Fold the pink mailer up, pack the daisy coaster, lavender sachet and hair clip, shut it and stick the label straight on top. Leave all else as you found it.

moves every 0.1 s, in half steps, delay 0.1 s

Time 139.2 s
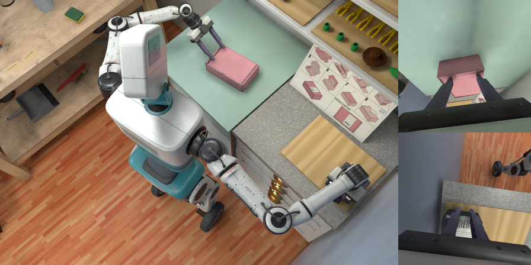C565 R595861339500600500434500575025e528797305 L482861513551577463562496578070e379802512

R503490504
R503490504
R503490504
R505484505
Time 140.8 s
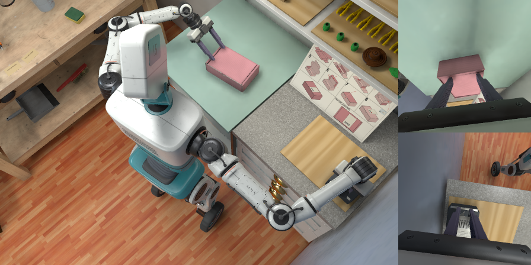C565 R594847344499600500433499575025e532795307 L482861513551578463562496578070e379802512

R434486597495496503500
R433488600497496505500
R432494598
R433496600499498504500
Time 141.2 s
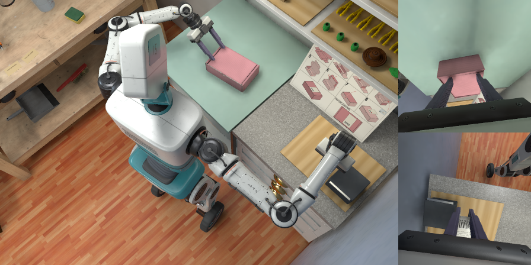C565 R579844365499600497431501573025e535794311 L482861513551577463562496578070e379801512

R433496600497496505500
R433498600497496505500
R433500600497498505500
R433502600499498504500
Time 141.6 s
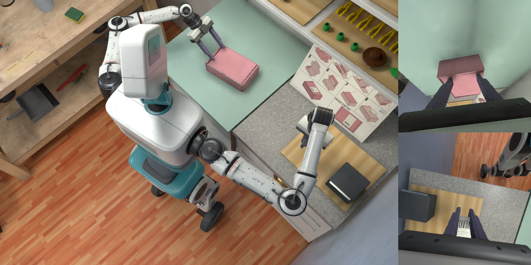C565 R564843387496600494430502571025e544790321 L482861513551577463562496578070e379801512

R433502600499498504500
R435502599499498504500e535474581
R435502599499496504500
R435502599498496502500
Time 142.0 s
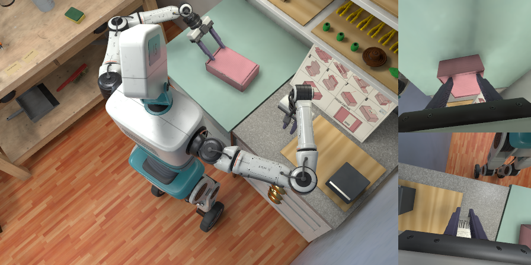C565 R549843408494600492428501569025e552785339 L482861513551577463562496578070e379802512

R433504600499498504500
R435504599499498504500
R435504599498498502500
R435504599498498502500
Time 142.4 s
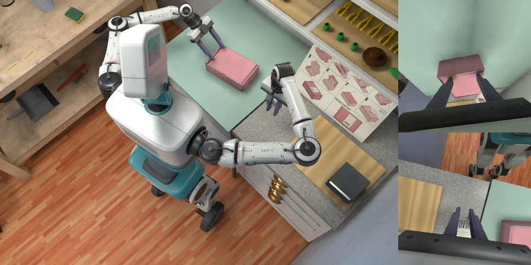C565 R534844430493599490427501568025e555782364 L482861513551577463562496578070e379802512

R435504599499498504500e486484611
R435504599499498504500
R435504599498496502500
R434506597498496502500
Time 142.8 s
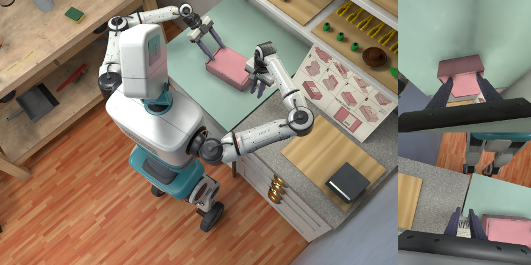C565 R518844451491599487425501566025e551779390 L482861513551577463562496578070e379802512

R434506597498498502500
R435506599499498504500
R436508599499496504500
R436512597499496504500
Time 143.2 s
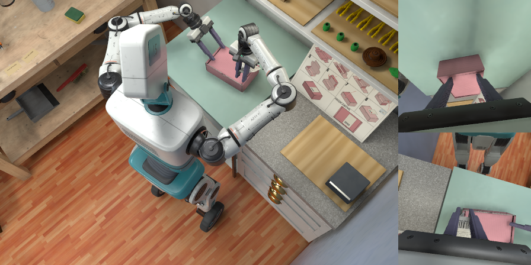C565 R503845473488598485424501564025e537780413 L483861513551577463562496578070e379802512

R438522594497496505500
R444534585497496505500
R466552552498496502500
R489564518500498502500
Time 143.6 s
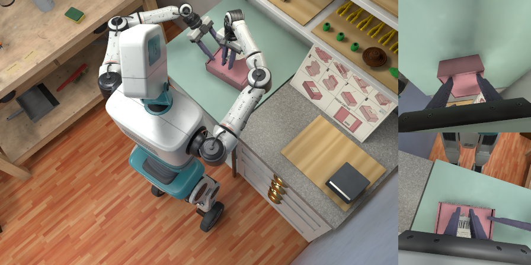C565 R490852489486597481422501562025e519786429 L482861513551577463562496578070e379802512

R502558502
R504542499
R502524502
hold
